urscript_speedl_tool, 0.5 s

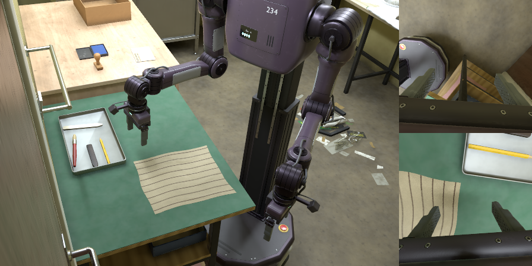R -179 962 1155, -5 100 3, -59 -5 80, 89. L 287 994 787, 0 100 1, -60 1 -80, 102. Base. Camera 1086, 3 63 77, 100 -5 0

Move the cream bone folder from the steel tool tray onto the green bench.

speedl(in_tool([0.079, 0.250, 0.068, 0.03, 0.05, 0.38]), a=5) # right
rq_move(124) # right
speedl(in_tool([0.009, 0.041, 0.004, -0.01, 0.01, 0.02]), a=5) # left
rq_move(181) # left
set_base([0.000, 0.000, 0.000])
